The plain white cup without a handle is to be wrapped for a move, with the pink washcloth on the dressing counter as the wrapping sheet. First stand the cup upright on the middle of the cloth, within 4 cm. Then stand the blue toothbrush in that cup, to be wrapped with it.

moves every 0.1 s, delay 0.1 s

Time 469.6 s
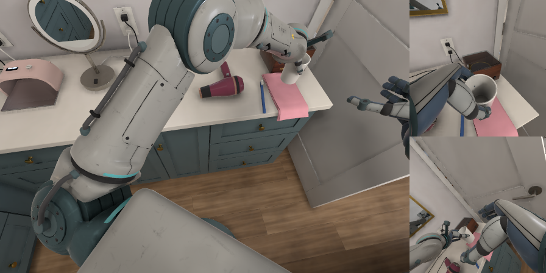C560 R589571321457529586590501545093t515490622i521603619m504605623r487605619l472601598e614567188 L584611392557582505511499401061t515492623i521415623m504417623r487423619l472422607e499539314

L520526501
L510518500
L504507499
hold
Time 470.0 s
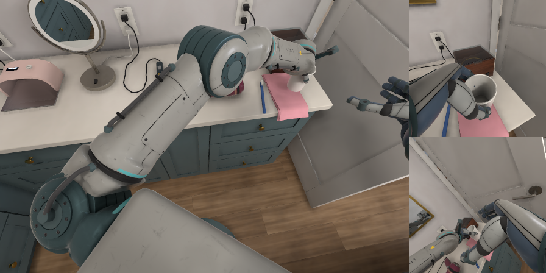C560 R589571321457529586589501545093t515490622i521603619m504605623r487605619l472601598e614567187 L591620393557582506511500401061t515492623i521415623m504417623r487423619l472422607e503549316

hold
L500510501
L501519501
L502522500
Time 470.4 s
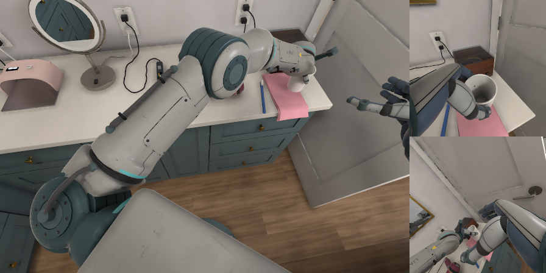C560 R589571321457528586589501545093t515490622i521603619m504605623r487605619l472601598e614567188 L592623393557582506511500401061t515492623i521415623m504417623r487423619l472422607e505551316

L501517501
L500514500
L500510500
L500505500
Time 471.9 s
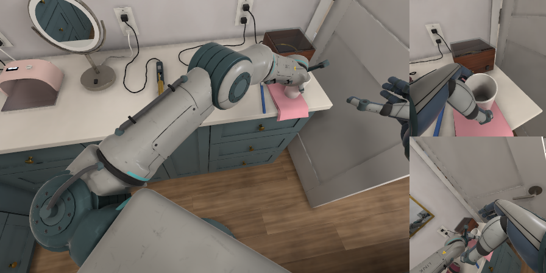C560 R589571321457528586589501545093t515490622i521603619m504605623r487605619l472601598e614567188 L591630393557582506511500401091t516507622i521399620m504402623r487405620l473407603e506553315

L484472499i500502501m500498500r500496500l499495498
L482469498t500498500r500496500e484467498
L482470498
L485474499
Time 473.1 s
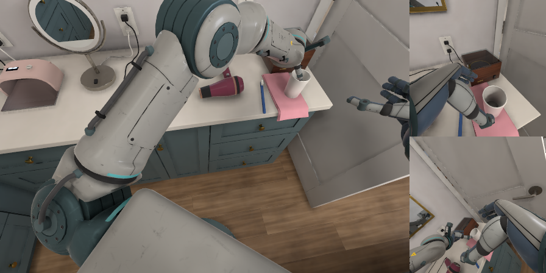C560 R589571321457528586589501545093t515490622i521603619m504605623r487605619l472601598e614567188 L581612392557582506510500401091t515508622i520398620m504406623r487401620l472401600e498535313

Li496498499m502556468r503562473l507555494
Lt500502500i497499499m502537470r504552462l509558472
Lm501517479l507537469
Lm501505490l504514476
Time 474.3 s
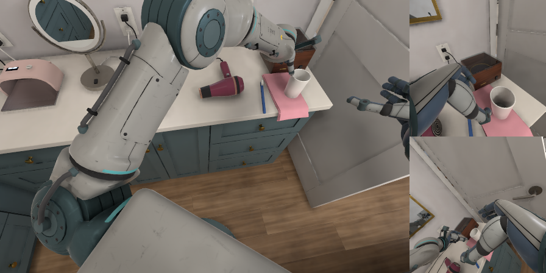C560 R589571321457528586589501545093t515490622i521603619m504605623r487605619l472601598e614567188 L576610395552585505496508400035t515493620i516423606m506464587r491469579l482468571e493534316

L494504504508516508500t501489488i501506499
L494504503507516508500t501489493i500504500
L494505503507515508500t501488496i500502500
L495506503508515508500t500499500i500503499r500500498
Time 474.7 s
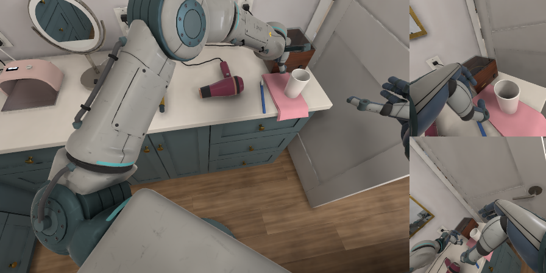C560 R589571321457528586589501545093t515490622i521603619m504605623r487605619l472601598e614567188 L573613397541591504469518407015t517478605i517431605m506464587r491469579l482468570e486536322

L497506502508516508500t500496499i501507497m500501497r500501496l501500498
L497507502507516508500t501498499i500501500m500499500r500500499l501500500
L496507502507516508500m500499501l500500501
L496508502508516508500t501498500m500499502
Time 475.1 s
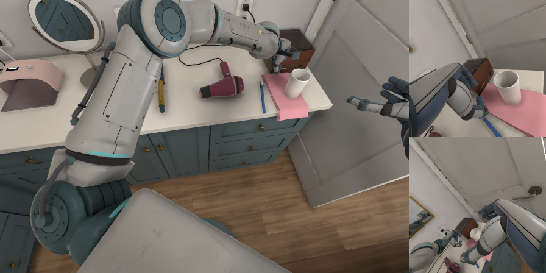C560 R589571321457528586589501545093t515490622i521603619m504605623r487605619l472601598e614567188 L571615398531595507445523420011t517474604i518433605m506464586r491469578l482468570e478543329

L497507501508515508500t500499500
L498508500507516508500i500499500
L498508501507516508500
L497508502508516508500
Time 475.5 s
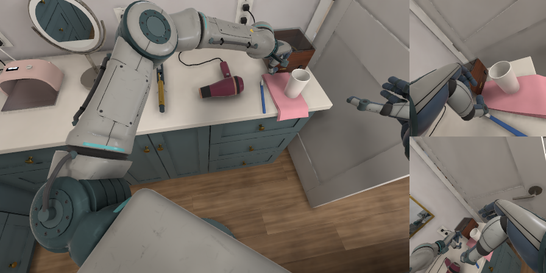C560 R589571321457528586589501545093t515490622i521603619m504605623r487605619l472601598e614567188 L570619399521597512426524437010t518473604i518432605m506463587r491469578l481468570e472551334

L498508500508516508500
L498508500508516508500
L498508500507516508500
L498508501507516508500
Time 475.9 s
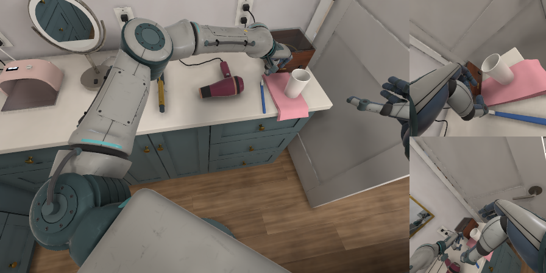C560 R589571321457528586589501545093t515490622i521603619m504605623r487605619l472601598e614567188 L568622399513597520411521460010t517473604i518432605m506463587r491469578l481468570e470559336

L498508500508516508500
L498508500508516508500
L498508500508515507500
L499509500508515507500
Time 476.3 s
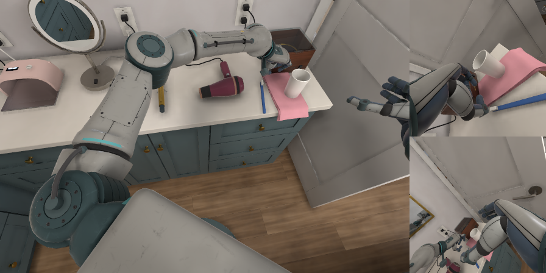C560 R589571321457528586589501545093t515490622i521603619m504605623r487605619l472601598e614567188 L567625400508596528403514481010t517473604i518432605m506463587r491469578l481468570e470563337

L498508501507515508500e503513499
L498507500506514507500e504512500
L498509500506512506500e503510500
L497511501505510505500
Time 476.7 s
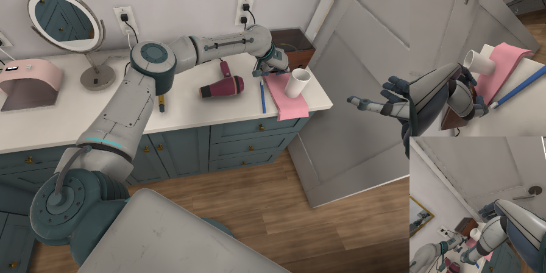C560 R589571321457528586589501545093t515490622i521603619m504605623r487605619l472601598e614567188 L566628400506593537400505503010t517473604i518432605m506463587r491469578l481468570e471568337

L497510501503507504500
hold
hold
hold
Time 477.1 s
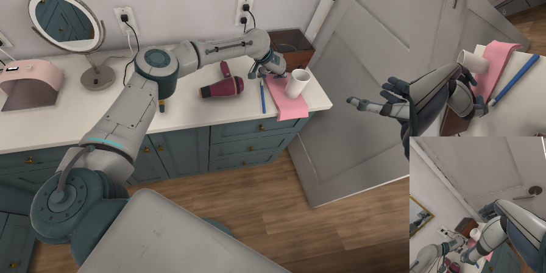C560 R589571321457528586589501545093t515490622i521603619m504605623r487605619l472601598e614567188 L565632401504592540401500511010t517473604i518432605m506463587r491469578l481468570e473571336

L498514504t500498499i500502499m500500499r500500499l501500500
L496528508t500495499i500505499m500501497r500501496l501500498
L496534509t500498500i500502500m500501500r500500499l501500500
L497533507t500501501i500499501m500500501l500499501
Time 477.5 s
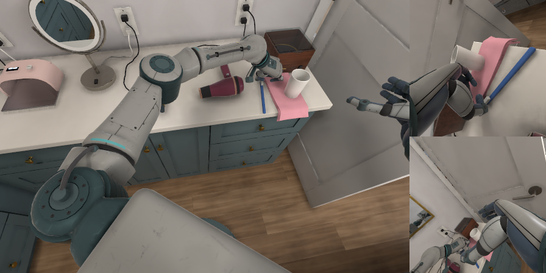C560 R589571321457528586589501545093t515490622i521603619m504605623r487605619l472601598e614567188 L564639403504592540401500511006t517470603i518434604m506464585r491469577l482468569e474575336

L498528504r500500501
L499524501
L499519501
L500514500
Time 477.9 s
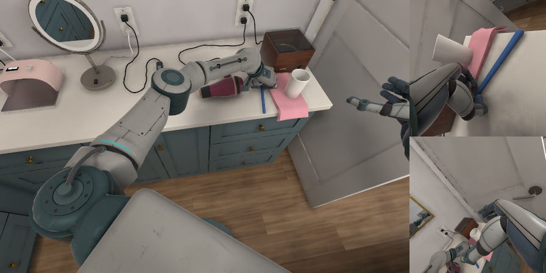C560 R589571321457528586589501545093t515490622i521603619m504605623r487605619l472601598e614567188 L564651405505592540401500511008t517472604i518434604m506464587r491469578l481468570e479584333

L499513500
hold
hold
Lt500495500i500502502
hold
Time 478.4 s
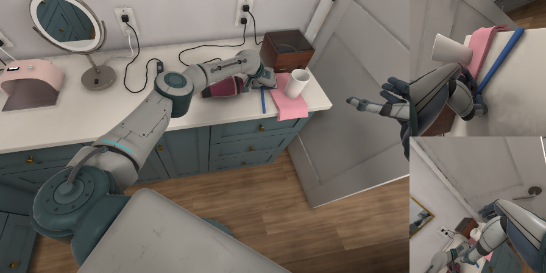C560 R589571321457528586589501545093t515490622i521603619m504605623r487605619l472601598e614568188 L564651406505591540401501510008t517472604i518434603m506464587r491469578l481467570e480584334

hold
Lt501497500i500503501
hold
Lt501498500
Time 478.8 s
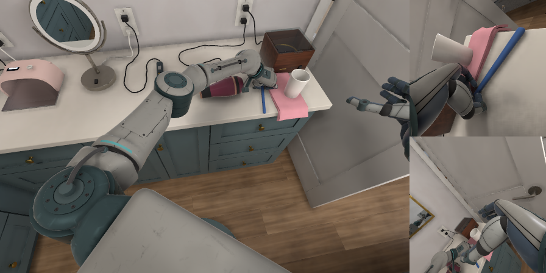C560 R589571321457528586589501545093t515490622i521603619m504605623r487605619l472601598e614567188 L564651406506591540401502510002t517467604i518436603m506464587r491469578l481467570e480584333

Lt500498500
Lt500497500
hold
Lt501497500i500498502
hold
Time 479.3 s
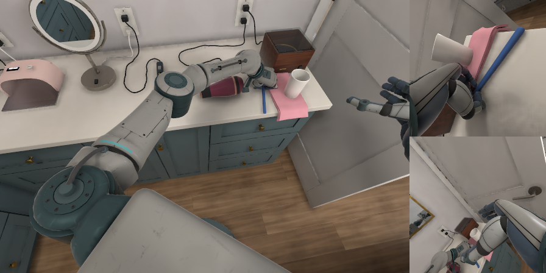C560 R589571321457528586589501545093t515490622i521603619m504605623r487605619l472601598e614567188 L564651405506591540401502510000t517464604i518436603m506464587r491469578l481467570e480584333

hold
Lt501501499i500501501m500500499r500500499l501500500
Lt501498498i501505500m500502496r500501496l501501497
Lt501495497i501507499l502501496
Lm500502496r500501496
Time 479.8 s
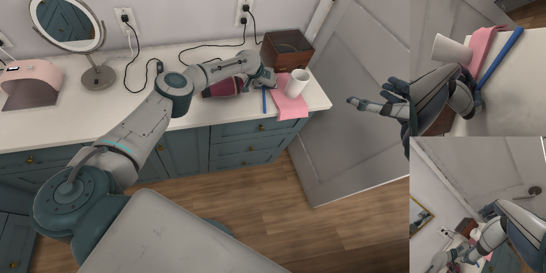C560 R589571321457528586589501545093t515490622i521603619m504605623r487605619l472601598e614567188 L564651405506591540401502510000t518462602i518436602m506465585r491469576l482468568e480584333

Li501506499m500502496r500501496l502500496
Lm500502496r500501496l501500496
Li501506499m500501496r500501496
Lt501496498m500501496r500501496l501501496
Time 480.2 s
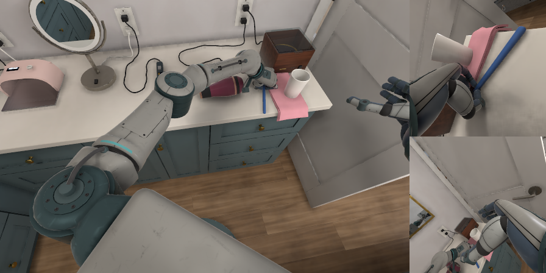C560 R589571321457528586589501545093t515490622i521603619m504605623r487605619l472601598e614567188 L564651405505591540401502510000t518461602i519437602m506467579r491471572l483469563e481585333

Lm500501496r500501496l501500496
Lm500501496r500501496l501500496
Li501507499m500501496r500501496l500500497
Lm500500496r500500496
hold
Lm500500497r500500497
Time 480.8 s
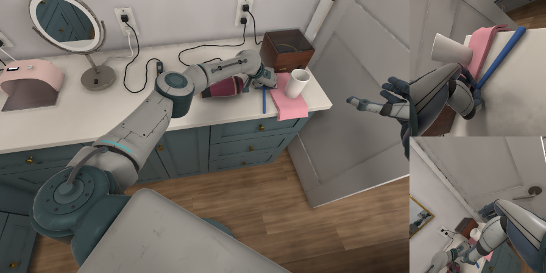C560 R589571321457528586589501545093t515490622i521603619m504605623r487605619l472601598e614567188 L564651405505591540401501510000t518461602i519438602m507468572r492472566l483469557e481584333

L496509500m500499498r500500497
L496501500
L496489500
L498472501t500494497r500499498
L501458501502500500500t500494498e487478507
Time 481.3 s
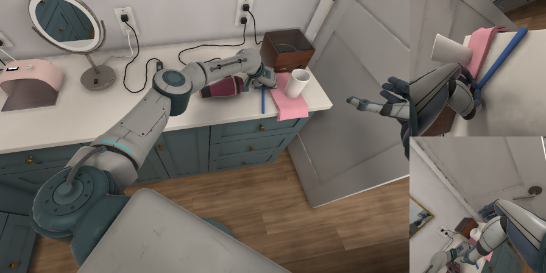C560 R589571321457528586589501545093t515490622i521603619m504605623r487605619l472601598e614567187 L563648405504592540401500511000t518462603i519439603m507467570r492472565l483469556e477580334

L503452499506502498500t500497499i501503499e483476508
L503451498510504497500t500498500i500502500m500500501l501500501e479474508
L502457499513504496500t500498499m500500502r500499500l501500502
L502464499516505495500m500500503l501500503
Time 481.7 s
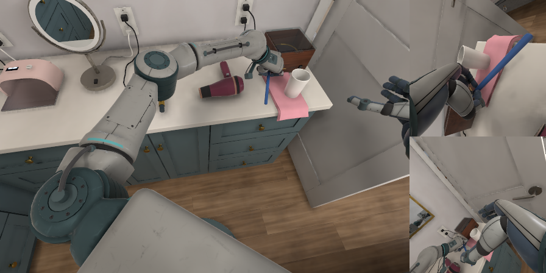C560 R589571321457528586589501545093t515490622i521603619m504605623r487605619l472601598e614567188 L565627405509586550401502514000t518462603i519438604m507467570r492471564l483469556e468569337

L503466498517506494500i501503498r499499501
L503466498517506495500
L503465499517505495500e484483499
L504466499517505495500
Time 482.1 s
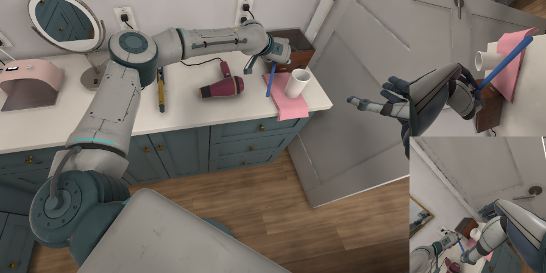C560 R589571321457528586589501545093t515490622i521603619m504605623r487605619l472601598e614567188 L566611405520570569403505523000t517462603i519439604m507467573r492470566l483469558e460560338

L507467500517505494500
L510469500517506494500
L515471499517506495500
L519473499517506495500
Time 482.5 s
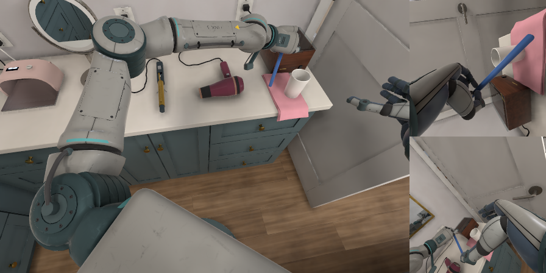C560 R589571321457528586589501545093t515490622i521603619m504605623r487605619l472601598e614567188 L570596405531548582406506532000t517462603i519439604m507467573r492470566l483469558e458557337

L524477501517505494500t501496499i500503499m500500501r500500499l501500502
L528480502518505494500t501496498i500504499m500500499r500500498l501500501
L530486502518505494500t501495497i501505498m500500498r500500497l501500500
L533491501517506494500t501494497i501506497l500500499
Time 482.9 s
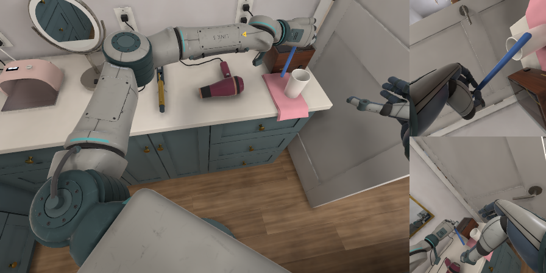C560 R589571321457529586589501545093t515490622i521603619m504605623r487605619l472601598e614567188 L581586405541524588409504541000t518462603i518439604m507467573r492470567l483469559e464568338

L533496501516505495500t501493497i501506497m500500498
L533499502514504496500t501493496i501507496r500500497
L533502502510503497500l501500500
L531503501506502498500
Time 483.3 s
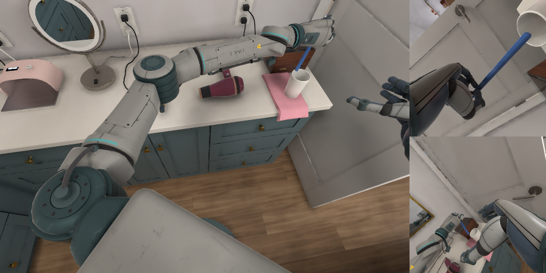C560 R589571321457529586589501545093t515490622i521603619m504605623r487605619l472601598e614567188 L596583406548502588412501548000t518461603i519439604m507467571r492471564l482469557e479578334

L519502500503501499500e525501491
Le508499497
L499499500t500494497i501506498m500500499l501500500
Lt500496498i501503499
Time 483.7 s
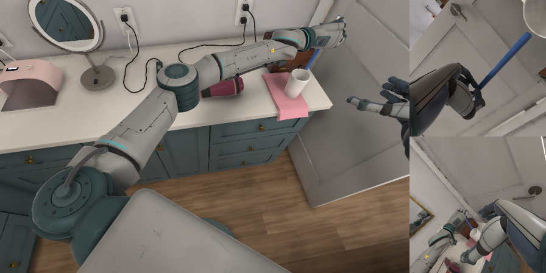C560 R589571321457528586589501545093t515490622i521603619m504605623r487605619l472601598e614567188 L602584406549498587413500549000t518461603i519439603m507467570r492471564l483469557e485577332

Lt500497498i500502499m500500501r499500499l501500501
L500502500m500500502r499500500l501500503
L496512499498500501500m500500503r499500501
L491524499496500502500t500497499
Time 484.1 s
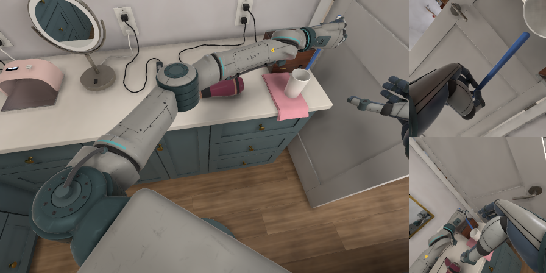C560 R589571321457528586589501545093t515490622i521603619m504605623r487605619l472601598e613567188 L602584406549498587413500549000t518462603i518439604m507467571r492471565l483470557e484578332

L491533498
L495535496498500501500
L497536495
L498533495e499520495
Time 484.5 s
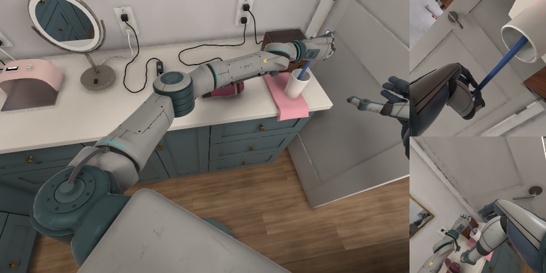C560 R589571321457528586589501545093t515490622i521603619m504605623r487605619l472601598e614567187 L599598405549503587413500549000t517462604i518439604m507467573r492471566l483470558e481587332

L498530495e500517495
L498525496e500514495
L499519497
L499514498
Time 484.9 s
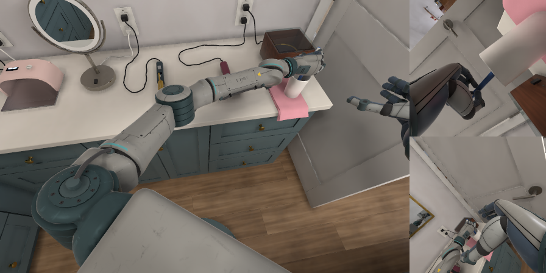C560 R589571321457528586589501545093t515490622i521603619m504605623r487605619l472601598e614567188 L598610403548503587413500548000t517462604i518439604m507467573r492471566l483470558e481594330

L499508498
hold
hold
hold
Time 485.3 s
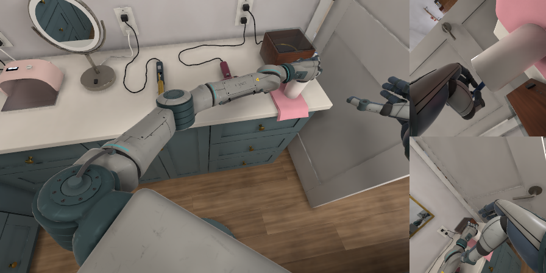C560 R589571321457528586589501545093t515490622i521603619m504605623r487605619l472601598e614567188 L598613402548503587413500549000t517462604i518439604m507467573r492471566l483470558e481595329

Lt501498499m500500501r500500499l500500501
L500500500t500499500i500501500r500500499
L499500499t500501500i500499500m500500499r499500500l501500500
L499500498t500503501i500497500m500500499r499500500l501500500
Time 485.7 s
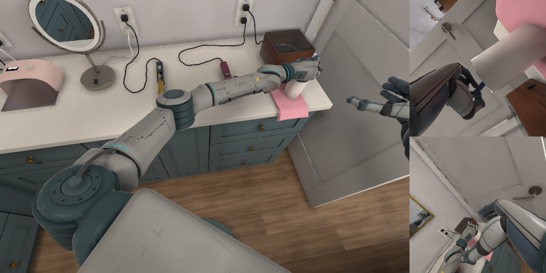C560 R589571321457528586589501545093t515490622i521603619m504605623r487605619l472601598e614567188 L598613402548503587413500548000t517462604i518438604m507467573r492471566l482470559e481595329

Lt500505501i499495500r500500499
L499499497t499516502i498484500m500499507r500500504l500500502
L496497491t498519502i498484502m500498507r500500506l500499508
L492495483m500497509r500501506l500499507
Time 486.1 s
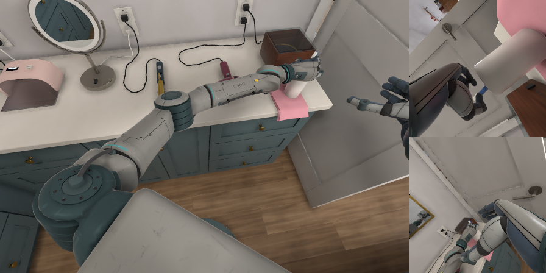C560 R589571321457528586589501545093t515490622i521603619m504605623r487605619l472601598e614567188 L597613401548503587413500548010t517473606i517427605m507467576r492471568l482470559e480596329

L487490475m499497508r500500505l500499504
L483483471t500503501m499498507r500499503l500499502
L482477472500500499500t501502500r500499502l500499502
L484474475r500498504l500499505
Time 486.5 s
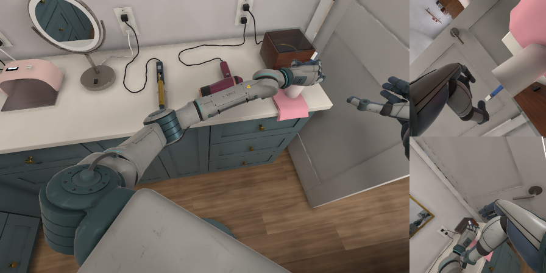C560 R589571321457528586589501545093t515490622i521603619m504605623r487605619l472601598e614567188 L590606388549503587413500549027t515484607i516420606m506464586r492470575l482469566e468612324

L487475478l500499505
L490479481
L495488489
hold
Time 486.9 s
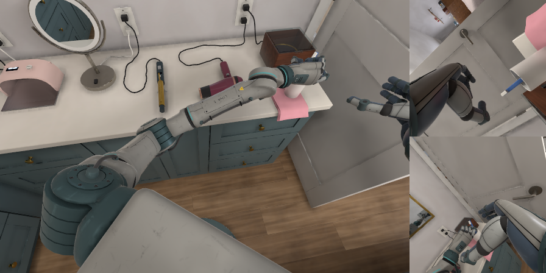C560 R589571321457528586589501545093t515490622i521603619m504605623r487605619l472601598e614567188 L586598381549503587413500549028t516484607i516420606m506464586r492469578l482468570e465615322

hold
hold
L500500500
hold
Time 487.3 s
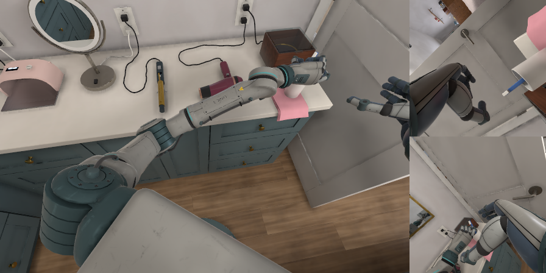C560 R589571321457528586589501545093t515490622i521603619m504605623r487605619l472601598e614567188 L586597381549503587413500549028t516484607i516420606m506464586r492469578l482468570e464616322

hold
hold
hold
hold
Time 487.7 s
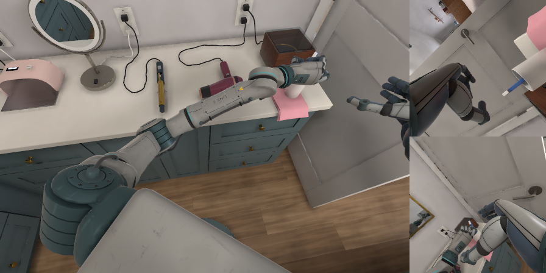C560 R589571321457528586589501545093t515490622i521603619m504605623r487605619l472601598e614567188 L586597381549503587413500549028t516484607i516420606m506464586r492469578l482468570e464616322

hold
hold
hold
hold
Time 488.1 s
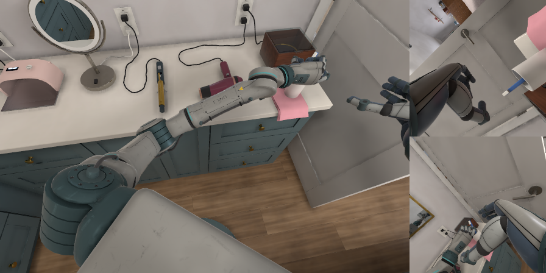C560 R589571321457528586589501545093t515490622i521603619m504605623r487605619l472601598e614567188 L586597381549503587413500549028t516484607i516420606m506464586r492469578l482468570e464616322

done
